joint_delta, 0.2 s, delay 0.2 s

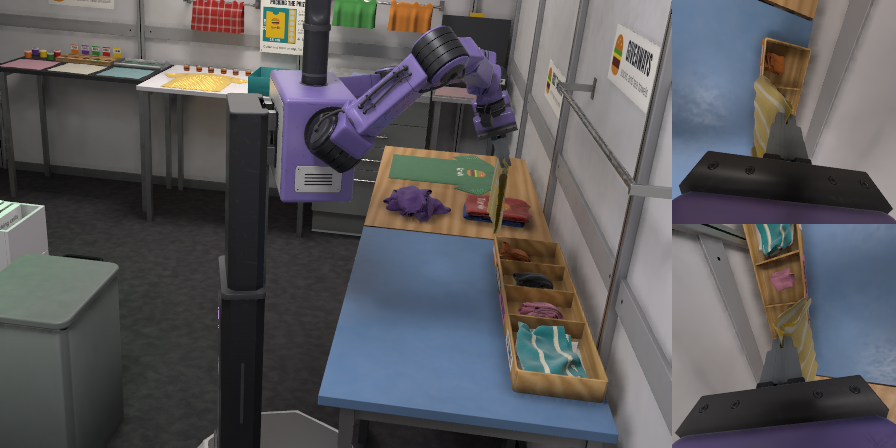R joints 145 25 49 108 -46 -77 14, 513 -117 1182, 35 -11 -93, -88 28 -37, 3. L joints 90 29 109 94 -67 -115 -9, 574 69 1182, 35 -11 -93, 88 -29 37, 2. Torso joints 842. Base. Camera -239 -1804 1709, 19 91 -37, 98 -17 6

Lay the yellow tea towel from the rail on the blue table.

R493590444587422539490501 L476443454501461539544501 T499
